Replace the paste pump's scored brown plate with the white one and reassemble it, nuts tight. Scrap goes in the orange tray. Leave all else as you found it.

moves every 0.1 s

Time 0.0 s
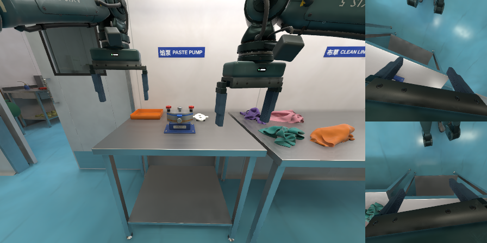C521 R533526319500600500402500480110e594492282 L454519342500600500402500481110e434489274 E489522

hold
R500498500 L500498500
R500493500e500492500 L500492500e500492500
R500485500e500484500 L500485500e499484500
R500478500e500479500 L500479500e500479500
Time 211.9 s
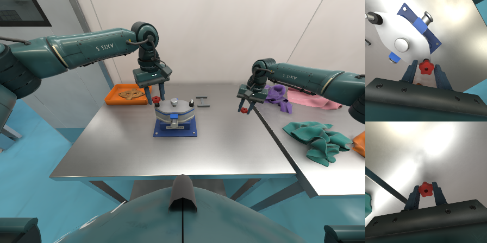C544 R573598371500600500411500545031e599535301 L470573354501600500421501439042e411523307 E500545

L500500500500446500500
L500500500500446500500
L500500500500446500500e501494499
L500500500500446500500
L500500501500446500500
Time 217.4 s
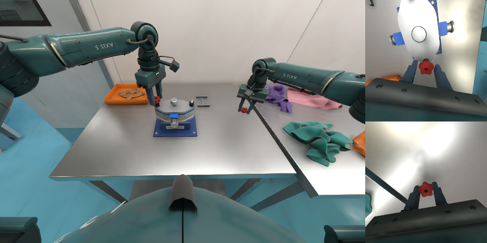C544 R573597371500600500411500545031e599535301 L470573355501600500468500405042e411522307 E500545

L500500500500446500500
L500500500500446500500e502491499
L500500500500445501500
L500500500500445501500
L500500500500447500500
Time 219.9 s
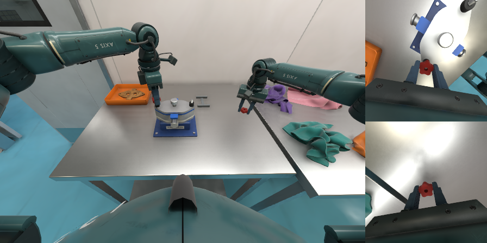C544 R573598371500600500411500545031e599535301 L470573354501600501525501403031e412520307 E500545

L500501500499554500500
L500501500499554500500
L500501500499554500500
L500501500499554500500e501502501
L500501500499554500500
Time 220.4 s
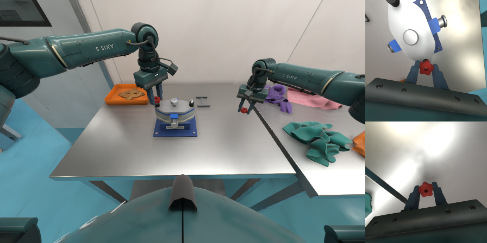C544 R573598371500600500411500545031e599535301 L470573354501600500432501427031e411523307 E500545

L500501500500555500500
L500501500500554500500
L500501500499554500500
L500501500500554500500
L500501500500554500500
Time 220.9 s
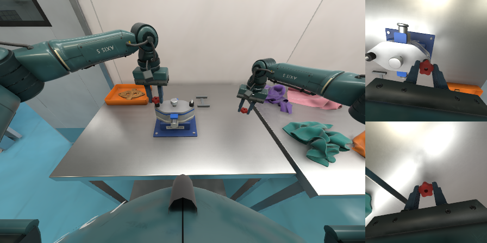C544 R573598371500600500411500545031e599535301 L470573354501600500400501508031e411525308 E500545

L500501500500550501500
L500501500500532501500
L500501500500513500500
hold
hold
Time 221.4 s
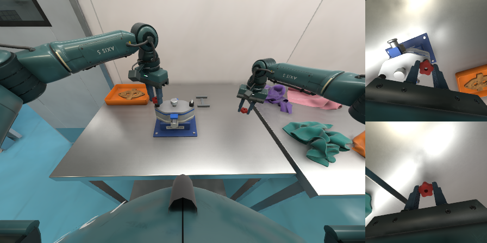C544 R573598371500600500411500545031e599535301 L470573354501600500416501554031e411526308 E500545

L500500500500499501511
L500500500500496501500
L501499500500478500500e501494499
L500499500500458500500
L500499500500447500500
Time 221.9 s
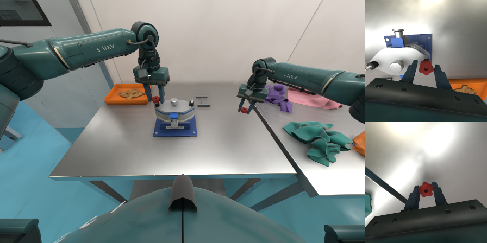C544 R573597371500600500411500545031e599535301 L470573354500600500401500516042e411524308 E500545

L500500501500446500500
L500500501500446500500
L500500500500446500500
L501500500501446500500
L500500500501446500500e500493499
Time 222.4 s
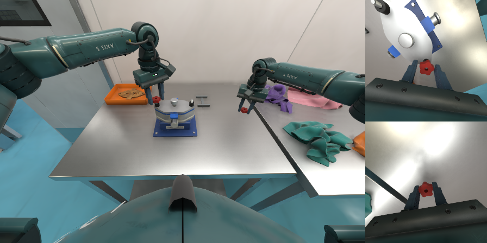C544 R573597371500600500411500545031e599535301 L470573354501600500426501432042e412523307 E500545

L500500500500446500500
L500500500500446500500
L500500500500446500500
L500500500500447500500
L500500500500446500500
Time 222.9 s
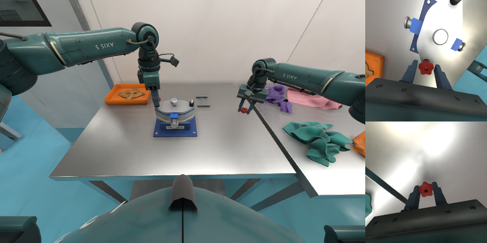C544 R573598371500600500411500545031e599535301 L470573354501600500527500404042e412521307 E500545

L500500500500445500500e501492498
L499500500500446500500
L500499500500446500500
L500500500500446500500
L500500500500447501500
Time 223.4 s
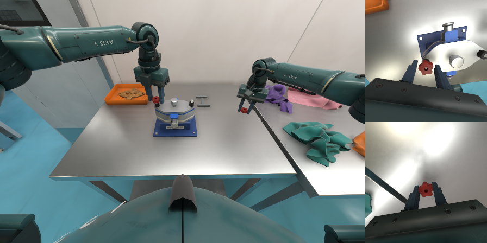C544 R573597371500600500411500545031e599535301 L470573354500600500596500471042e412517306 E500545

L500500500500447501500
L500500500501446500500
L500500500501446500500e502491498
L500500500500450500460
L500500500500468500460
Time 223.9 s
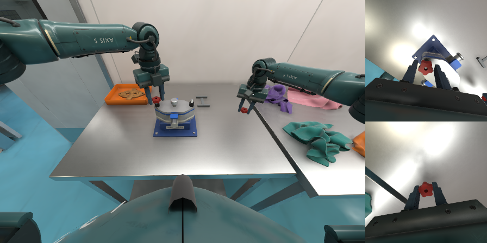C544 R573597371500600500411500545031e599535301 L470573355500600500580500560036e413514305 E500545

L500501500500491500460
L500501500500520500500
L500501500500543500500
L500501500500553500500
L500501500500554500500
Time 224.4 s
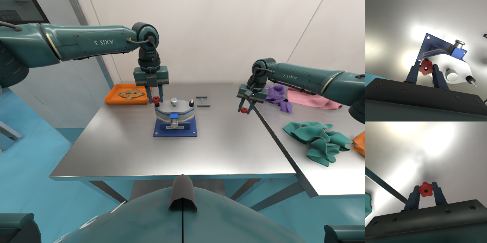C544 R573598371500600500411500545031e599535301 L470573354500600501600500507031e413516306 E500545

L500501500499554500500
L500501500499554500500
L500501500499554500500e500503501
L500501500499554500500
L500501500499554500500
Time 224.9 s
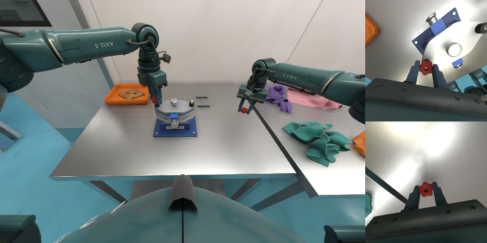C544 R573598371500600500411500545031e599535301 L470573355500600501560500420031e412519306 E500545

L500501500499554500500
L500501500499554500500
L500501500499554500500
L500501500499554500500
L500501500499554500500
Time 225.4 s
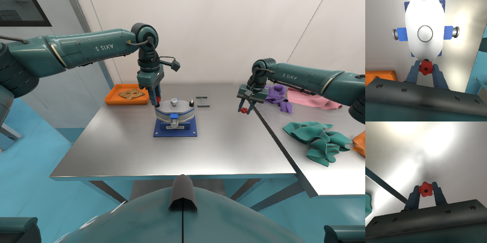C544 R573598371500600500411500545031e599535301 L470574354501600501475501403031e411522307 E500545

L500501500499555500500e501503501
L500501500499554501500
L500501500499554501500
L500501500499554501500
L500501500500554501500
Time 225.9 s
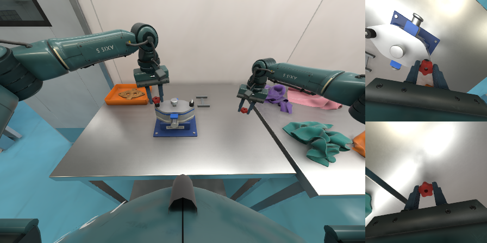C544 R573598371500600500411500545031e599535301 L470573354501600500402501479031e411524307 E500545

L500501500500554501500
L500501500500554501500e502501501
L500501500500551501500
L500501500500532501500
L500501500500512501500
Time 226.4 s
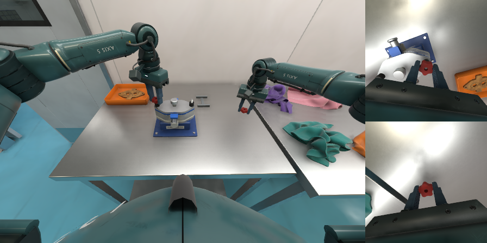C544 R573597371500600500411500545031e599535301 L470573354501600500415501553031e411525308 E500545

hold
hold
L500500500500500501511
L500500500500496501500
L500499500500478500500
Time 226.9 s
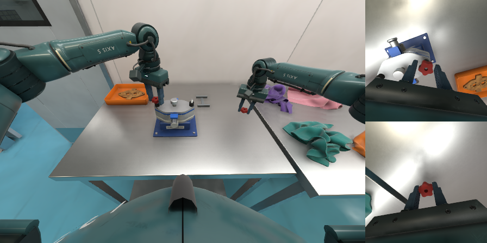C544 R573597371500600500411500545031e599535301 L470573354500600500413501549042e411525308 E500545

L500499500500458500500
L500500500500448500500
L501500500500446500500
L501500500500445500500e501492499
L500500500500446500500
